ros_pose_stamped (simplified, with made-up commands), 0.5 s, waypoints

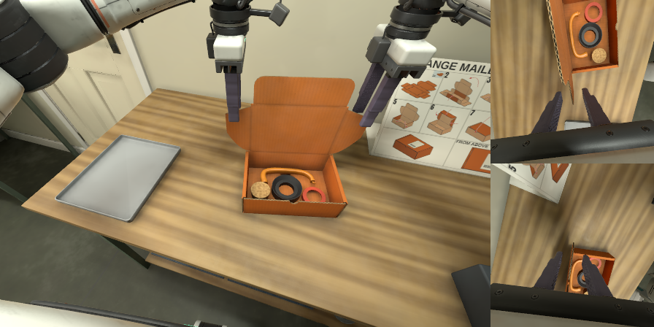R 586 -204 1012, 0 0 -100, -100 -9 0, 44. L 558 98 1013, 0 0 -100, -100 -9 0, 44. Base. Head 9 49. Camera 148 12 1294, 65 10 -75, 15 -99 0
right_pose: {position: {x: 0.5858, y: -0.2039, z: 1.0123}, orientation: {x: -0.738, y: 0.675, z: -0.001, w: 0.001}}
right_gripper: {position: 0.0441}
left_pose: {position: {x: 0.5585, y: 0.0984, z: 1.0130}, orientation: {x: -0.739, y: 0.673, z: -0.001, w: 0.001}}
left_gripper: {position: 0.0443}
base: {forward: 0.0000, left: 0.0000, turn_left: 0.000}
head: {pan: 0.149, tilt: 0.851}

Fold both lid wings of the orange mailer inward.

right_pose: {position: {x: 0.5855, y: -0.2040, z: 0.9926}, orientation: {x: -0.738, y: 0.675, z: -0.002, w: 0.001}}
right_gripper: {position: 0.0371}
left_pose: {position: {x: 0.5585, y: 0.0984, z: 0.9930}, orientation: {x: -0.737, y: 0.676, z: -0.001, w: 0.001}}
left_gripper: {position: 0.0373}
base: {forward: -0.0001, left: 0.0000, turn_left: 0.000}
head: {pan: 0.148, tilt: 0.850}
